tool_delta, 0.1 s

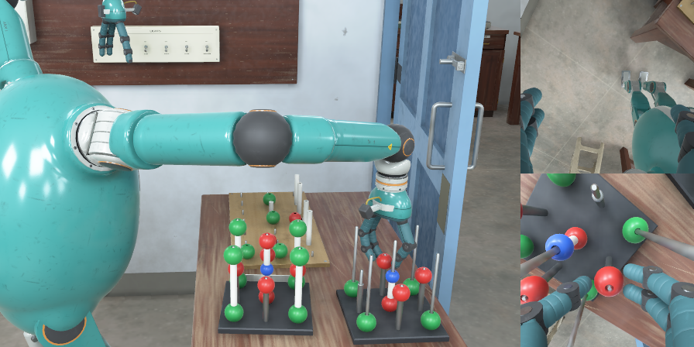R 252 567 1090, 0 100 -1, -69 1 72, 31, tips 0 -24 145, 12 24 147, -12 24 147. L -396 268 1716, 0 100 0, 61 0 -79, 126, tips 0 75 145, 12 -74 147, -12 -74 147. Base. Camera 657, 0 34 94, 100 -1 0

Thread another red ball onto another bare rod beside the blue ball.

R500516476500500499515t500493500i500507500m500508500 L500500500 B500500500
